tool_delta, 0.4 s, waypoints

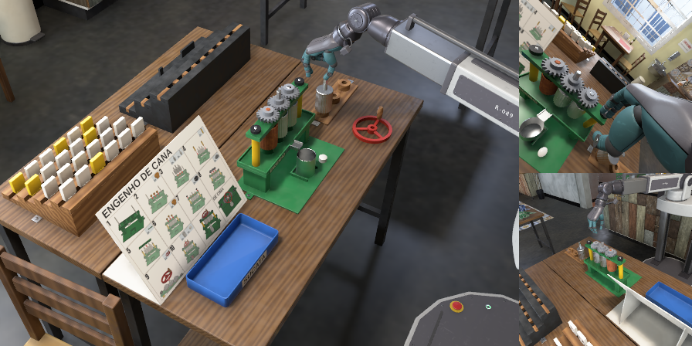R 164 1029 1442, 0 100 0, -91 0 42, 35, tips 15 23 121, 23 73 123, 6 73 122, -9 31 77, -18 32 69. Base. Camera 1324, 0 70 71, 100 0 0

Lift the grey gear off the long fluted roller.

R602577490500500511508t500495501i500504500m500505501r500501501l500500502
